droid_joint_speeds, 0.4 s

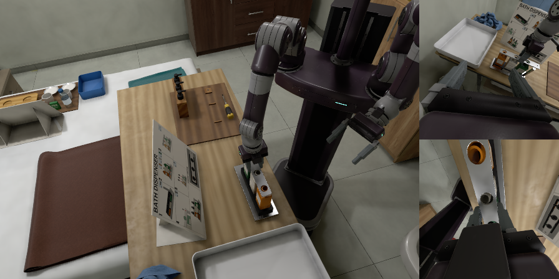R joints -7 51 7 97 10 29 -50, 463 -120 163, -7 8 -99, 73 -67 -10, 38. L joints 13 -11 51 137 140 55 2, 369 139 324, 75 -37 -55, -44 -90 0, 94. Torso joints 858. Base. Camera 1046 122 1062, -52 -39 -76, -54 84 -7

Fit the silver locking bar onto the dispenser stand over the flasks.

[-0.02, 0.04, 0.03, -0.01, -0.04, -0.11, 0.06, 1.00, 0.00, 0.00, 0.00, 0.00, 0.00, 0.00, 0.00, 0.00, 0.000, 0.000, 0.000, 0.000]
